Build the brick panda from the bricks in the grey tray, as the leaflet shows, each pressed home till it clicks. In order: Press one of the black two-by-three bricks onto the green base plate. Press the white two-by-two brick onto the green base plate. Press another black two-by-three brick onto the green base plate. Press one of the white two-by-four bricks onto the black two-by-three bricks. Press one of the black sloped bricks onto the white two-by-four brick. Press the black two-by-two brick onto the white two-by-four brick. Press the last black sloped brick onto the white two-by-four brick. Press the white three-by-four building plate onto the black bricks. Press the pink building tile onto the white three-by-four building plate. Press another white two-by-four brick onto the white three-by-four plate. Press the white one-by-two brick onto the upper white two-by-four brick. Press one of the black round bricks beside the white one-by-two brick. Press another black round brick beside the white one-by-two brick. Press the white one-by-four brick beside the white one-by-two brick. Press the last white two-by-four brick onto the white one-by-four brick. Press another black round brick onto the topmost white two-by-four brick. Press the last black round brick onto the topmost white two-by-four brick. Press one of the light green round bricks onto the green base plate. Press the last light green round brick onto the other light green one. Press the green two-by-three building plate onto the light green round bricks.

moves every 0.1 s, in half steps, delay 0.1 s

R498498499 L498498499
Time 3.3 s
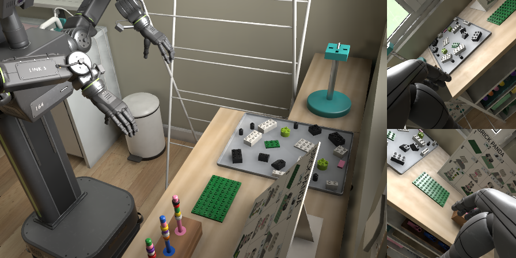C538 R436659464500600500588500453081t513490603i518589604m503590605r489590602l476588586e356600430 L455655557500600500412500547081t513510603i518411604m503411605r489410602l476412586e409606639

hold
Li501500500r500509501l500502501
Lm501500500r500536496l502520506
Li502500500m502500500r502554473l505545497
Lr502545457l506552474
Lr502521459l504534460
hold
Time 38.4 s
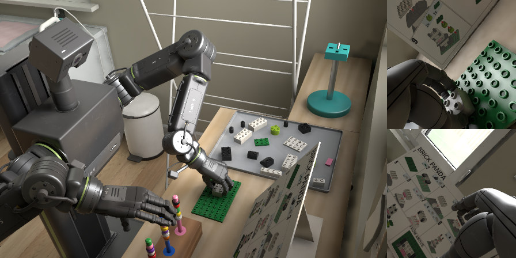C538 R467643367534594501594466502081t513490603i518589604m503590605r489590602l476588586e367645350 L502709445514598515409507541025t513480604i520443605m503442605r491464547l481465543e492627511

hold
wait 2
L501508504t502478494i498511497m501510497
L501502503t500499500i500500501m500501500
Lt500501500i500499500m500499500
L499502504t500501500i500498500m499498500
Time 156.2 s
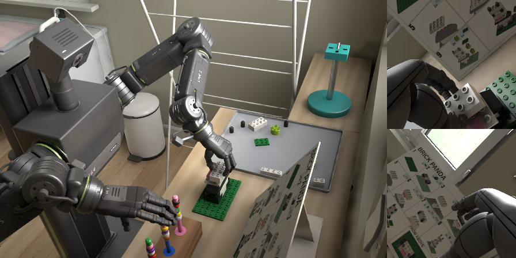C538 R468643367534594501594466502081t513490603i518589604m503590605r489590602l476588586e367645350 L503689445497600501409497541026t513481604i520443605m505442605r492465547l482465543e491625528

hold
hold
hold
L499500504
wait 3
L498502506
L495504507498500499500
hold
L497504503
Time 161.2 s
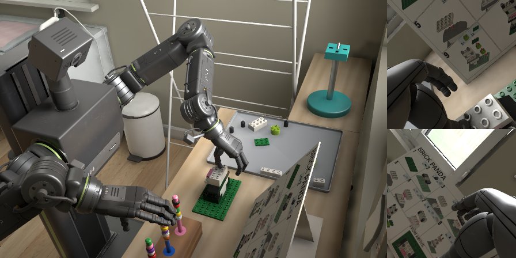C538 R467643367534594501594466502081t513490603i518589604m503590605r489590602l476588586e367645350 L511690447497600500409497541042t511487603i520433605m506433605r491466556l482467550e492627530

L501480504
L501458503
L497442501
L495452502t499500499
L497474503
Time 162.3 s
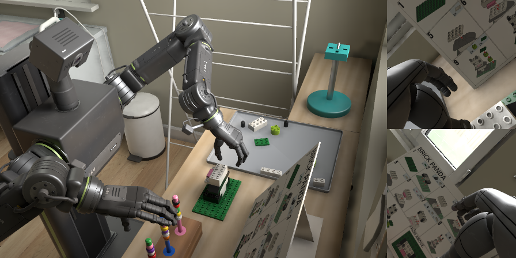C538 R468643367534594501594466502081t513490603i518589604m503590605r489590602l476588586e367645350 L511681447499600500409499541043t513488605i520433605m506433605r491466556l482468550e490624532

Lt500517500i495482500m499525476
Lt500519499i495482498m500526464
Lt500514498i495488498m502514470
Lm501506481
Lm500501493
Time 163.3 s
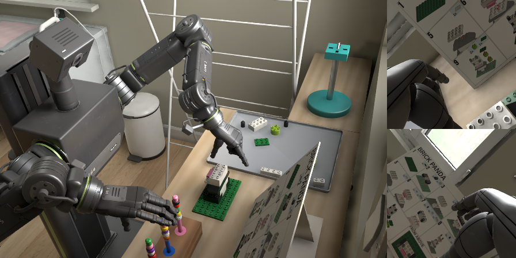C538 R468643367534594501594466502081t513490603i518589604m503590605r489590602l476588586e367645350 L511681447499600500409499541061t512510603i513411604m505463562r491466556l482468550e490624532

L533482503500498500500t500488501i500510501
L562482505500496500500t500487500i500509500e501504496
L592490504500494500500t500488500i500511500e508512490
L615498504501492498500t500499500i500502500e515520482
L625508505499492497500t501489499i501512499m500500499r500500499l501500499e519528475
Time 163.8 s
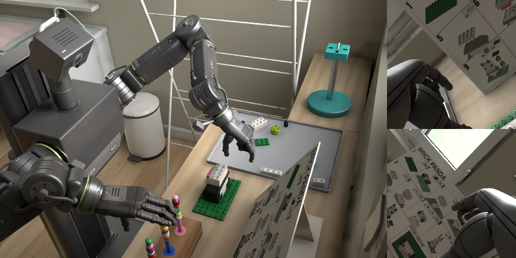C538 R468643367534594501594466502081t513490603i518589604m503590605r489590602l476588586e367645350 L518679447498600500408498540039t512496605i513426606m505463562r491466556l482468550e490625532

L630518505499490497500t500499500i500502500m500501500r501500500l501500500
L629524507499490497500t500497500i500503500m500500501r501500500
L628530504499490497500t500495500i500506500m500500501r500499500
L627538506499490497500t500498500i499500500r499500500
L625544505499490496500e524552438
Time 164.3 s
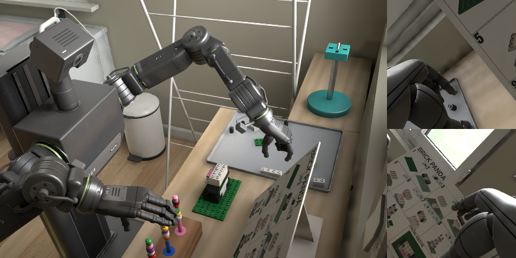C538 R468643367534594501594466502081t513490603i518589604m503590605r489590602l476588586e367645350 L544682448498600500406498534028t513490605i513434605m505464563r492466555l483468550e495632525

L619554505499490496500e519558433
L608562506499492496500i500498500e519566428
L590570504499492497500e512568430
L564572503e509564444
L539564503501496498500
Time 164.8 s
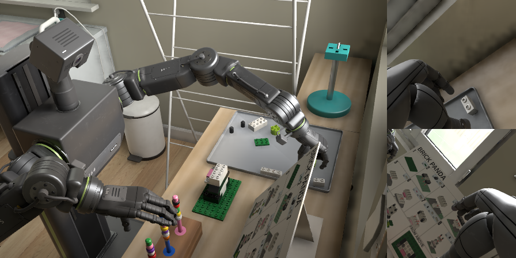C538 R468643367534594501594466502081t513490603i518589604m503590605r489590602l476588586e367645350 L571694448499600500404499527026t513487604i512434605m505464563r491466555l482468550e499645512

L518550504
L506532502
L499516502499498497500
hold
hold
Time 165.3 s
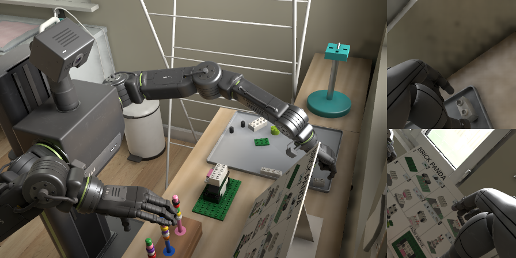C538 R468643367534594501594466502081t513490603i518589604m503590605r489590602l476588586e367645350 L577704448499600500403499525026t513487604i513434605m505464563r491466555l482468550e500652507

hold
L499510502
L499520502500498500500
L497526501
L497524503
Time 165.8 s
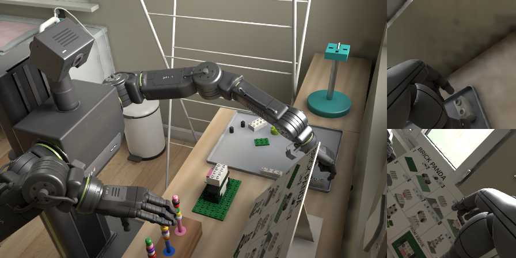C538 R468643367534594501594466502081t513490603i518589604m503590605r489590602l476588586e367645350 L577705448500600500403500525026t513487604i513434605m505464563r491466555l482468550e500653507

L497514503
hold
L499502502
hold
hold
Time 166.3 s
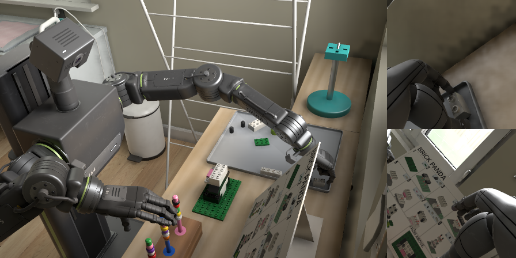C538 R468643367534594501594466502081t513490603i518589604m503590605r489590602l476588586e367645350 L577709448500600500403500524026t513487604i513434605m505464563r491466555l482468550e500654507

Lt500497500i500503500
Lt500495500i500505500
Lt500495500i500505500
Lt500495500i500505500
Lt500496500i500505500
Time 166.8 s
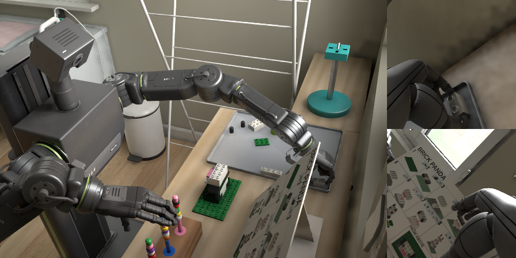C538 R468643367534594501594466502081t513490603i518589604m503590605r489590602l476588586e367645350 L577709448500600500403500524021t513484605i513438605m505464563r491466555l482468550e500654506

Lt500496500i500505500
Lt500499500i500503500
Lt500494499i501507499m500500498r500500499l500499499
Lt501489497i502511497m500500497r500500497l500500498
Lt501488497i502512497
L497496503t501486497i501513497m500500497l501500498
L497484503i501513497m500500497r500500498l501499498
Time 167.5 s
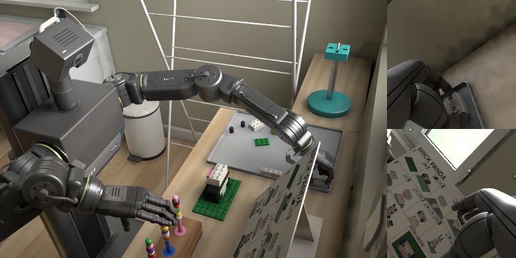C538 R468643367534594501594466502081t513490603i518589604m503590605r489590602l476588586e367645350 L577709448500600500403500524016t513481604i513441605m505463560r491466553l482467548e500654506

L497470503t501487497r500500498
L499456502m500500497r500500498l500500498
L499452502
L499462502m500500497r500500498l500500498
hold
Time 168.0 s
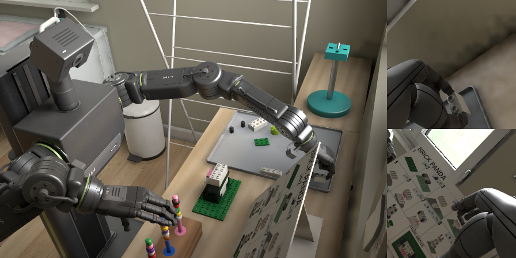C538 R468643367534594501594466502081t513490603i518589604m503590605r489590602l476588586e367645350 L577704448500600500403500524016t513480604i513441606m505463557r491466551l482467546e500652507

hold
Lm500499498r500499498l500499498
hold
L497496503
L495482502500504500500
L489468502500510500500
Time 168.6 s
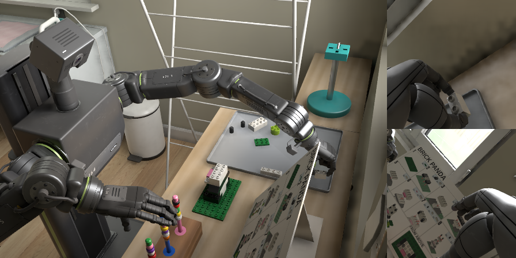C538 R468643367534594501594466502081t513490603i518589604m503590605r489590602l476588586e367645350 L577701448500600500403500524016t513480604i513441606m505462553r492466548l482466543e500651507

L476452502500522500500r500499499l500499500
L461446503500536500500e499466546
L446446502500546500500
L438450502500550500500
L432456502500550500500
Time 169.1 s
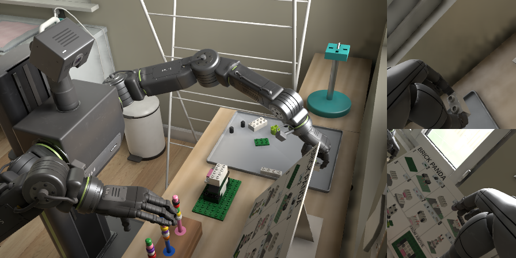C538 R468643367534594501594466502081t513490603i518589604m503590605r489590602l476588586e367645350 L570691448500600500410500544016t513480604i513441606m505462553r492465547l481465543e499645514

L430462501499550502500
L425468502499550502500
L423472501499550502500
L423476503500550500500
L422478500499550502500e495500539
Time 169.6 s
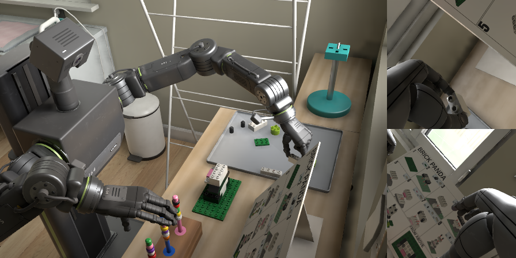C538 R468643367534594501594466502081t513490603i518589604m503590605r489590602l476588586e367645350 L555683448501600500432500573016t513480604i513441606m505462553r492465547l481465543e498642527

L422482500499550502500e494500536
L422484500499550502500
L421486502499550502500
L421486502499552502500
L419488501499552502500
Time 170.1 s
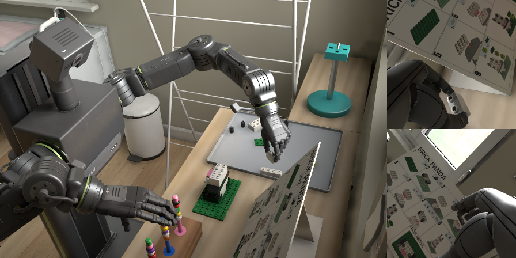C538 R468643367534594501594466502081t513490603i518589604m503590605r489590602l476588586e367645350 L541680448501600500459500591016t513480604i513441606m505462553r492465547l481465543e497642535

L419492501499552502500
L419494501499550502500e497506514
L419496501500550500500
L420496500500550500500
L420498500499550502500
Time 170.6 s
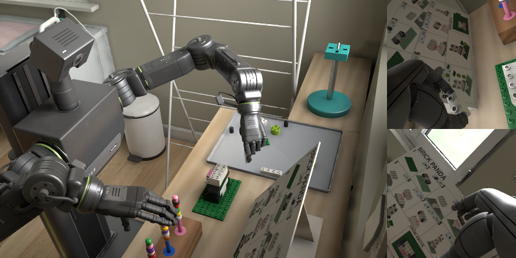C538 R468643367534594501594466502081t513490603i518589604m503590605r489590602l476588586e367645350 L522678448501600499499501600016t513480604i513441606m505462553r492465547l481465543e497644540

L420502500501550503500
L422506500501550503500
L423514501499546502500
L430522501499540502500
L449528501499526502500
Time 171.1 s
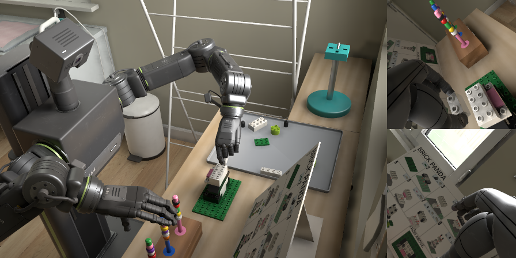C538 R468643367534594501594466502081t513490603i518589604m503590605r489590602l476588586e367645350 L506679447500600499533500594016t513480604i513441606m505462553r492465547l481465543e497647540

L471530503e503510499
L489526502
L497518501500502500500
hold
hold
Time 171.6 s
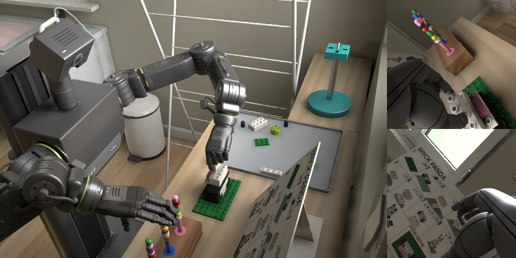C538 R468643367534594501594466502081t513490603i518589604m503590605r489590602l476588586e367645350 L501685447500600499542501591016t513480604i513441606m505462553r492465547l481465543e498649540

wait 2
L499502504
L499504504
L499506504
L499506502
L499506502
